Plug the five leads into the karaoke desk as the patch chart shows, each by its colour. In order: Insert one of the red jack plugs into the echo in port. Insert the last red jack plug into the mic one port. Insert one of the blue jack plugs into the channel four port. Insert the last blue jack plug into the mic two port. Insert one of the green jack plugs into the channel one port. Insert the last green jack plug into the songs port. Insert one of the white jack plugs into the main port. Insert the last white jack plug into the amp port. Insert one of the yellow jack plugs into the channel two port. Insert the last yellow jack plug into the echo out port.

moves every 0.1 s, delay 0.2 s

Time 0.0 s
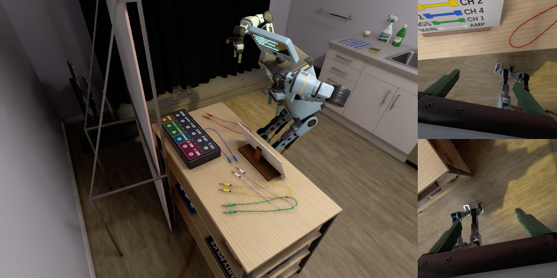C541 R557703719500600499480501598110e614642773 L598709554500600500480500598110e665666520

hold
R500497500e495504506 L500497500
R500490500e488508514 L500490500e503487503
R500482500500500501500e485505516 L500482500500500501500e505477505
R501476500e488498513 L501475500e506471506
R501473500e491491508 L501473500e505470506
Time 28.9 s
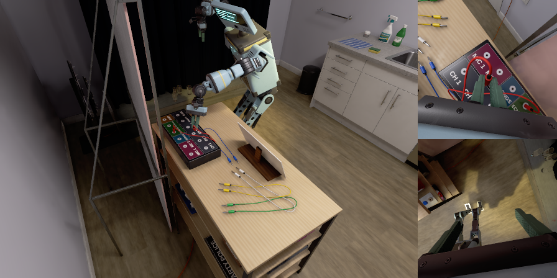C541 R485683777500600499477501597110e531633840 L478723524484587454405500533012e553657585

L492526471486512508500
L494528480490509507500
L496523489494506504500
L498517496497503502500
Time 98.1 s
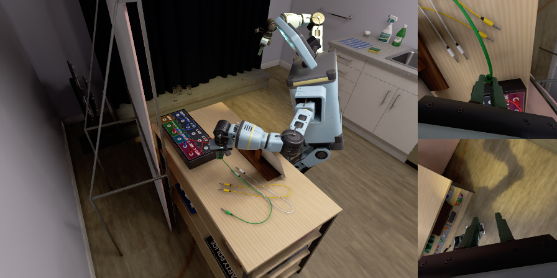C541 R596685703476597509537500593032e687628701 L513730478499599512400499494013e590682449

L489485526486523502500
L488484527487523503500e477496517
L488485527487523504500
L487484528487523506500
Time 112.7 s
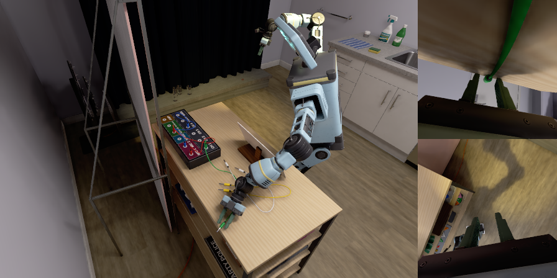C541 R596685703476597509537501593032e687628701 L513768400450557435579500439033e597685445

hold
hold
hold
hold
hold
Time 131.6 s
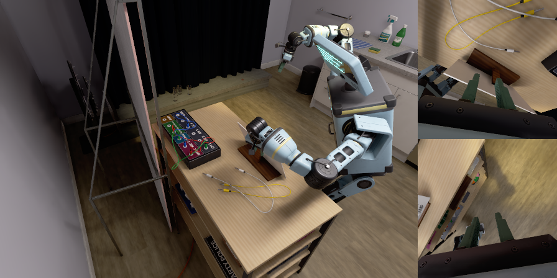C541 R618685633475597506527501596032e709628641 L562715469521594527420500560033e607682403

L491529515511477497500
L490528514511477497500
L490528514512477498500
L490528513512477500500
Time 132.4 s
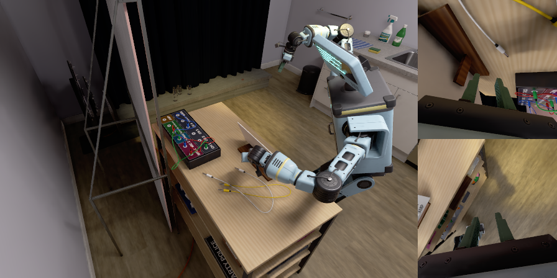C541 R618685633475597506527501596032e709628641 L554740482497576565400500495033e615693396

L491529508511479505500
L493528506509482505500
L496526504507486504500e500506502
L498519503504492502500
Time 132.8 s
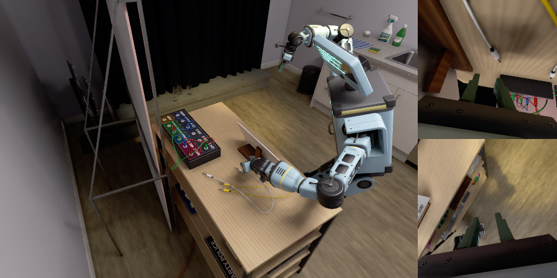C541 R618685633475597506527501596032e709628641 L549753486470564571408500461033e618699394

L499512502502497501500
L500508501
hold
hold
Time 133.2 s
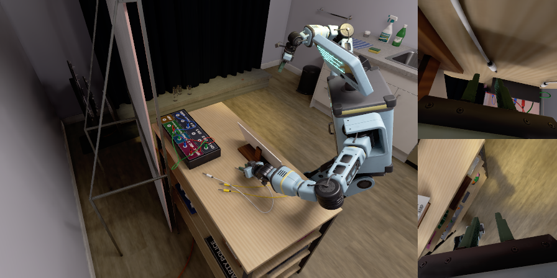C541 R618685633475597506527501596032e709628641 L547762487458557571414501449033e618701395

hold
L499501500500499500507
L498503500500497500500
L499503503e503511501
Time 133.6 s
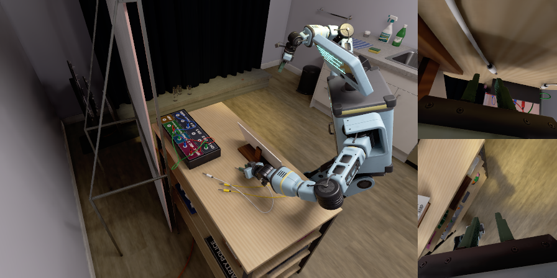C541 R618685633475597506527501596032e709628641 L547762487458557570414500449033e618701395

L499503505500498500500e509524501
L498504501500497500500e512527501
L498505497e508517501
L499506498
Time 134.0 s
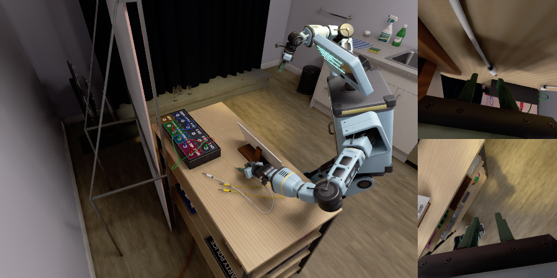C541 R618685633475597506527501596032e709628641 L547764489455557569416501445040e620707395

L500506500
L499505500
L500506500
L500506500
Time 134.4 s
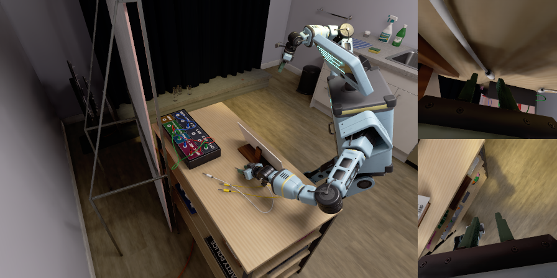C541 R618685633475597506527501596032e709628641 L546766488454557568417500444040e622711396

L500506500
L500506500
L500506500
L500500500500500500500
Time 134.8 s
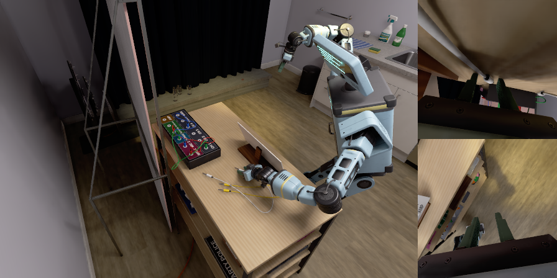C541 R618685633475597506527501596032e709628641 L546768488454557568417500444040e622712396

hold
hold
hold
hold
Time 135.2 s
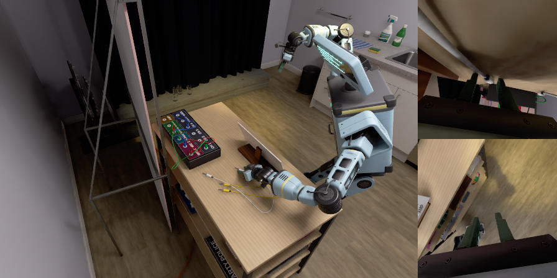C541 R618685633475597506527501596032e709628641 L546768488454557568417500444039e622712396

hold
L500500500500500500460
hold
hold
hold
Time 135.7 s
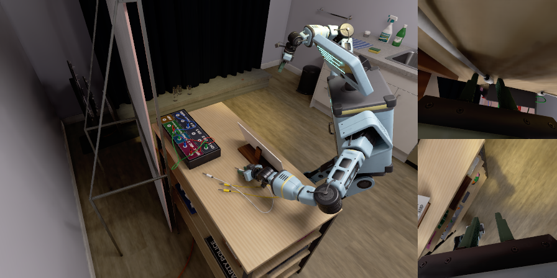C541 R618685633475597506527501596032e709628641 L546768488454557568417500444030e622712396

hold
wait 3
L500495500499501499500
L500488499498502499500
L500478498496505498500
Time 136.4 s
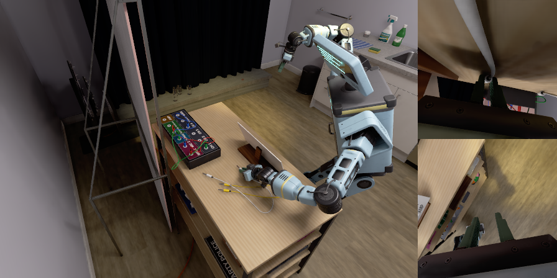C541 R618685633475597506527501596032e709628641 L546768488454557568417500444013e622712396

L500471498494509497500
L501466497491514495500
L502463495488518494500
L503461494486521494500
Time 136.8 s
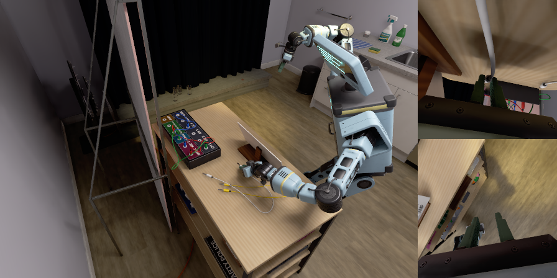C541 R618685633475597506527501596032e709628641 L546760487461562568413500451013e620708395

L503461494485522495500
L502460492485522497500
L501459491484522498500e477479519
L501458490484522499500
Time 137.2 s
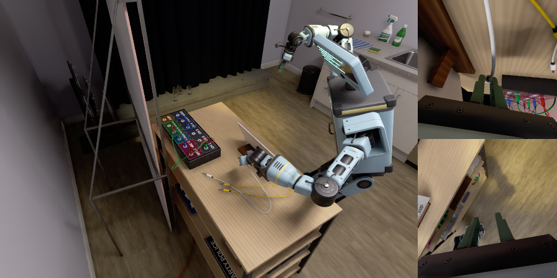C541 R618685633475597506527501596032e709628641 L548743485486577562402500479013e614701399

L500457489484522500500
L500457489484522501500
L499455489484521503500
L498455488484521505500
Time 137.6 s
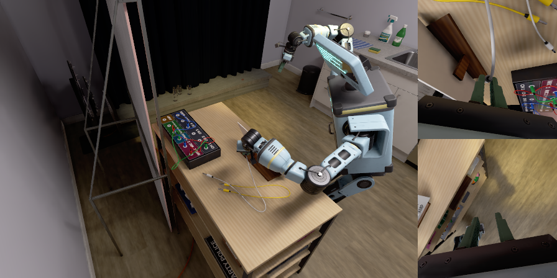C541 R618685633475597506527500596032e709628641 L549725480505589544401499512013e605692407

L497454487484522506500e488464519
L497454488485522506500e494456515
L497454488486521508500e499452512
L496452488487522509500e504453509
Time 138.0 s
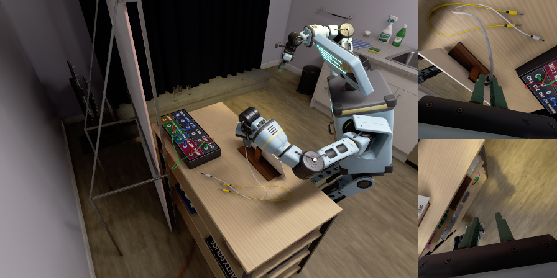C541 R618685633475597506527500596032e709628641 L548705475509598520410499544013e598680416

L495454488488522510500e508456508
L495455489489522511500e511458505
L495455490490522512500e515459502
L494457491491522513500e516465500
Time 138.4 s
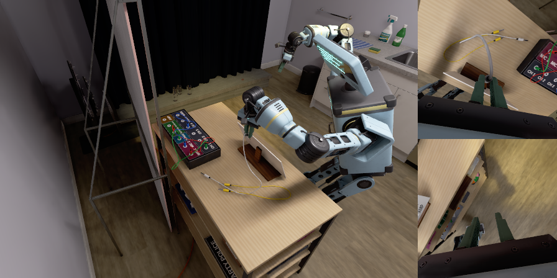C541 R618685633475597506527501596032e709628641 L547685470499600499429500570013e599660421

L494459491492522513500e514477497
L494460493493522514500e512486494
L494462494494522515500e511490491
L494464495496521515500e511494488
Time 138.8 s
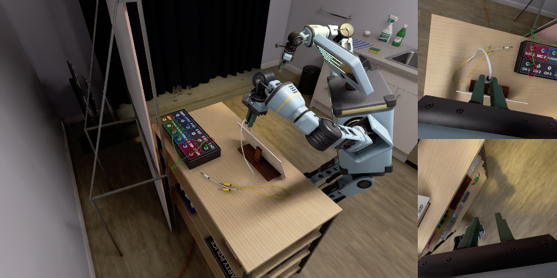C541 R618685633475597506527501596032e709628641 L545666466478597489456500590013e606645421

L495467496497521515500e509498487
L496473498498519513500e507503487
L496478498499517511500e507502488
L497484499499512508500e505502491
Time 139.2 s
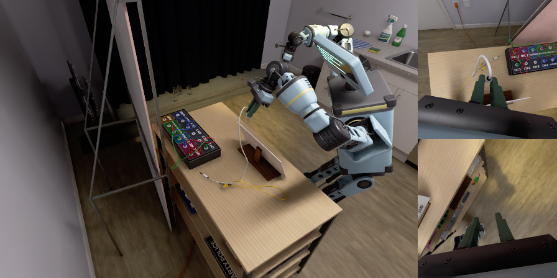C541 R618685633475597506527501596032e709628641 L542650464454589494487500599013e610643416

L498490500500507506500e503502494
L499496500
hold
hold
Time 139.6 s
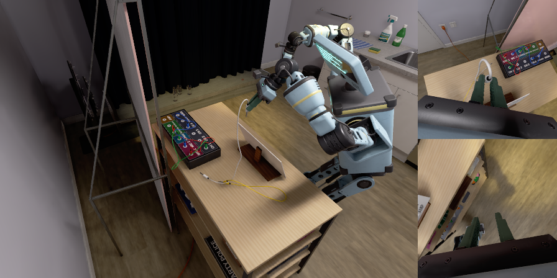C541 R618684633475597506527501596032e709628641 L541643463443582503506500600013e612643412

hold
hold
hold
hold
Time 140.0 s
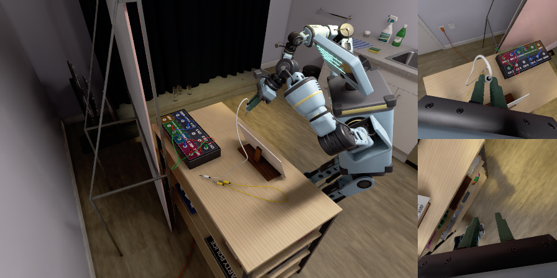C541 R618685633475597506527501596032e709628641 L541643463442581503506500600013e612644412

hold
hold
hold
hold
